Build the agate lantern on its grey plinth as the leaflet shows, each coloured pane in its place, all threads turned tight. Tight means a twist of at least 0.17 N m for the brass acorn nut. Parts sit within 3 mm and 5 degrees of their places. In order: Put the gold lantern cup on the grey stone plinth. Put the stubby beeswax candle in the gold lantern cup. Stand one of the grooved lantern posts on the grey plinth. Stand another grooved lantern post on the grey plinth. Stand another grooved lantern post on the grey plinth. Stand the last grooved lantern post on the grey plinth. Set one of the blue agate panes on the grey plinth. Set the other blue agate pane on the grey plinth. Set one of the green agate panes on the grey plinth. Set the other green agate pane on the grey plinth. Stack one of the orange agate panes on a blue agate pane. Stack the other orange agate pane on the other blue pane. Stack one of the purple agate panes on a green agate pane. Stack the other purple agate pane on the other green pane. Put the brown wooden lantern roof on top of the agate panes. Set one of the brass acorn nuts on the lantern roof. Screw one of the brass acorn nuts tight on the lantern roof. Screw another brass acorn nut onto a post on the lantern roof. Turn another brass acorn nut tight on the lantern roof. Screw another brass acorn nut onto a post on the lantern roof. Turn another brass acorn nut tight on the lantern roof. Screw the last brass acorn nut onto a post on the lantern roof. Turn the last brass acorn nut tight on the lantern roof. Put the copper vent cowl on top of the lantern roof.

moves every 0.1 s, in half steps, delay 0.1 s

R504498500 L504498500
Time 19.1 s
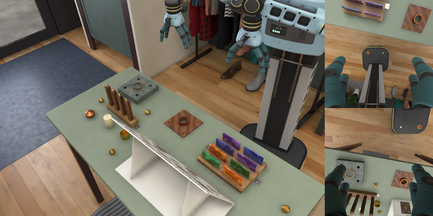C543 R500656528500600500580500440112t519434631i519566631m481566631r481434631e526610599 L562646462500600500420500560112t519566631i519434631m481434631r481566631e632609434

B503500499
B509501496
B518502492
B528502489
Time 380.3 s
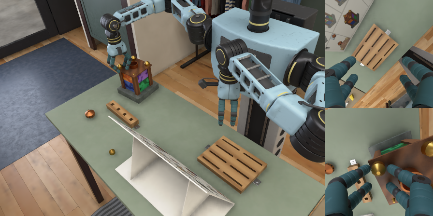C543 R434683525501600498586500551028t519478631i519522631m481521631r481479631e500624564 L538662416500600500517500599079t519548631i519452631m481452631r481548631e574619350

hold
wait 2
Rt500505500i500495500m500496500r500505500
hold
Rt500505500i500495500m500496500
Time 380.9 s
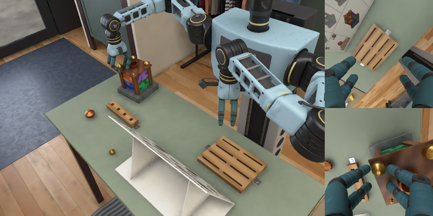C543 R434683525501600498585500552026t519479631i519521631m481521631r481479631e500624564 L538662416500600500517500599079t519548631i519452631m481452631r481548631e574619350

Rt500499500i500495500m500496500r500504500
Rt500503499i500494498m500496499r500504499
Rt500509497i500487495m500489496r500511496
Rt500515494i500480491m500482492r500518492
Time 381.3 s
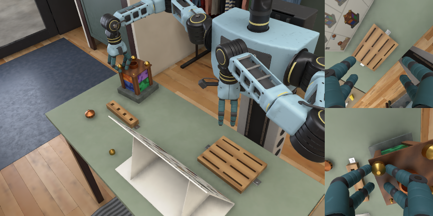C543 R434683525501600498585500552021t519481631i519518632m481516631r481485631e500624564 L538662416500600500517500599079t519548631i519452631m481452631r481548631e574619350

Rt500515494i500480491r500516492
R502498500500506500500t500515494i500479490m500488494r500512494
R496498498500546500500m500491496r500509496
R488498495500592500500
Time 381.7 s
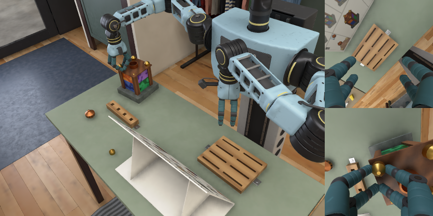C543 R434683525501600498586500550017t519483630i519517631m481506627r481495627e499624564 L538662416500600500517500599079t519548631i519452631m481452631r481548631e574619350

R484498497500626500500i500479491e486502495
R480498498500642500500e486504495
R480498502502648500500e486504495
R481498506502650500500e488500495
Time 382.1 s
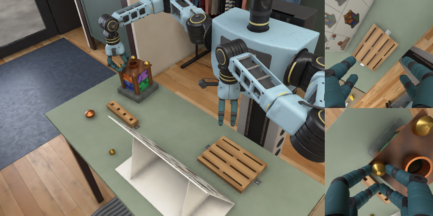C543 R431683524501600498600499496017t519483630i519517631m481506627r481494627e498624563 L538662416500600500517500599079t519548631i519452631m481452631r481548631e574619350

R485498513502650500500e494498497
R487498515500650502500e494500497
R490496519500650502500
R494496522500650500500
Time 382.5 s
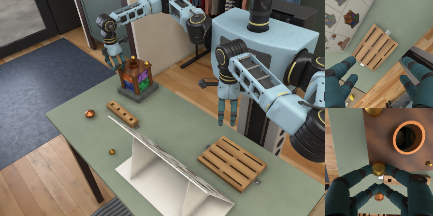C543 R428683526499600499564500424017t519483630i519517631m481506627r481494627e496624563 L538662416500600500517500599079t519548631i519452631m481452631r481548631e574619350

R500498522500650500500
R504498522500650500500e506500503
R508498521502650500500
R512496519500644500500
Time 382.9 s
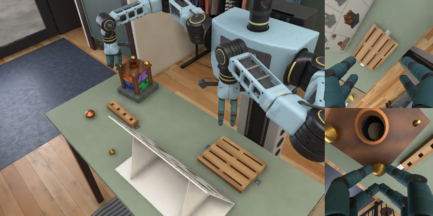C543 R427683529498600500487500401017t519483630i519517631m481506627r481494627e497623563 L538662416500600500517500599079t519548631i519452631m481452631r481548631e574619350

R511496513500604500500
R507496507500552500500t500511497i500483494m500493497r500507497
R500496496500476500500t500504499i500494498m500498499r500502499
R495496488500412500500t500499500i500501500m500501500r500499500e486506495
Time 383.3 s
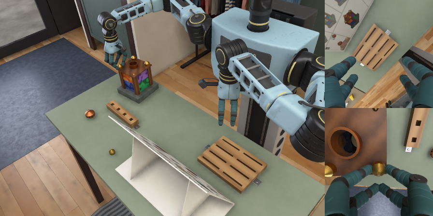C543 R428683532499600501431500428017t519483630i519517631m481506627r481494627e498623564 L538662416500600500517500599079t519548631i519452631m481452631r481548631e574619350

R494496481500368500500t500497500i500503500m500503500r500497500e486508495
R496496478500348500500t500496500i500504500m500504500r500496500e486508495
R502498476500342500500e492506497
R508498477500340500500e492508497
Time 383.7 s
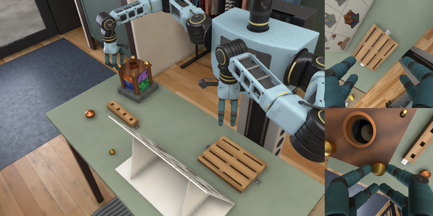C543 R427683530499600500482500402024t519480631i519520631m481509627r481492628e497623563 L538662416500600500517500599079t519548631i519452631m481452631r481548631e574619350

R512498477500340502500t500501500m500507502r500493502
R516498479500340502500t500501500m500508503r500491503
R522498484500340500500m500509503r500491503
R523498488500340500500t500499500r500493502e510502505
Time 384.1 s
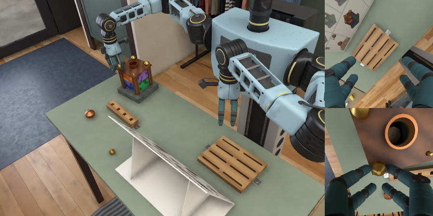C543 R428683526499600499565500424026t519479631i519522631m481514629r481486629e496624563 L538662416500600500517500599079t519548631i519452631m481452631r481548631e574619350

R527500492500340500500m500504501e510506505
R526500496500342500500
R524500502500360500500
R520498504500386500500m500501500r500499500
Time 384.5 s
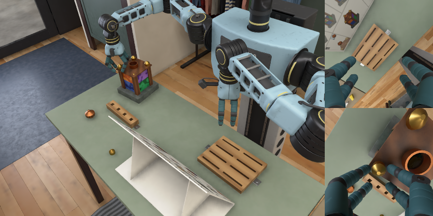C543 R432683524500600498599500513027t519478631i519522631m481520631r481479631e499624564 L538662416500600500517500599079t519548631i519452631m481452631r481548631e574619350

R514498503500426500500
hold
hold
hold
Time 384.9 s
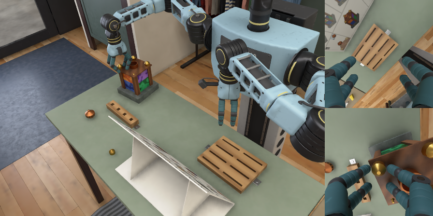C543 R434683525501600499586500551027t519478631i519522631m481521631r481479631e499624564 L538662416500600500517500599079t519548631i519452631m481452631r481548631e574619350

hold
hold
Rt500505500i500494500m500496500r500504500
hold
Rt500505500m500496500r500504500
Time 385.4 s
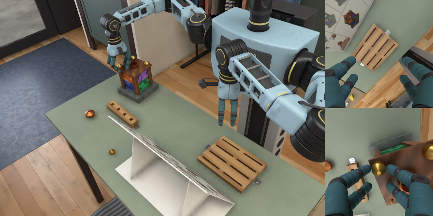C543 R434683525501600499585500552023t519480631i519520631m481520631r481480631e500624564 L538662416500600500517500599079t519548631i519452631m481452631r481548631e574619350

Rt500499500i500500499m500496500r500504500
Rt500504499i500493498m500497499r500504499
Rt500509497i500485495m500489496r500511496
Rt500514494i500478491m500483492r500517492
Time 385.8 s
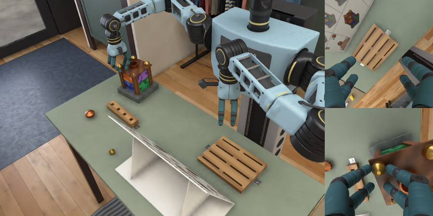C543 R434683525501600499585500552021t519481631i519519631m481515630r481485630e500624564 L538662416500600500517500599079t519548631i519452631m481452631r481548631e574619350

Rt500515494i500477490m500484492r500516492
R502498498500506500500t500515494i500477490m500489495r500511495
R496498498500546500500t500514495
R490498495500590502500e492506497
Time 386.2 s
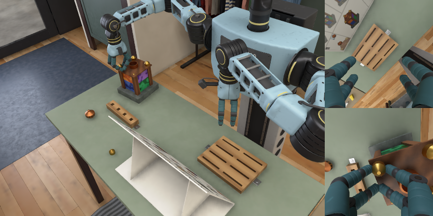C543 R434683525501600499586499550018t519483630i519517631m481506626r481494626e499624564 L538662416500600500517500599079t519548631i519452631m481452631r481548631e574619350

R484498497500626502500e486508495
R480498498500642500500
R480498502500648500500
R481498506500650500500
